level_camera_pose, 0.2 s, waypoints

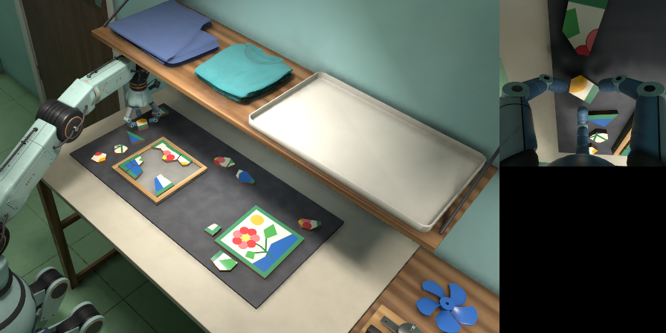R -306 1150 1419, 0 100 0, 42 0 -91, 51, tips 0 -33 134, 29 17 134, -29 17 135. Base. Camera 1178, 5 69 72, 100 -7 0
R424787605500600500542500409051t500500500i500500500m500500500 B500500500

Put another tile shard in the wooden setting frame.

R424790605500600500542500409051m501499499
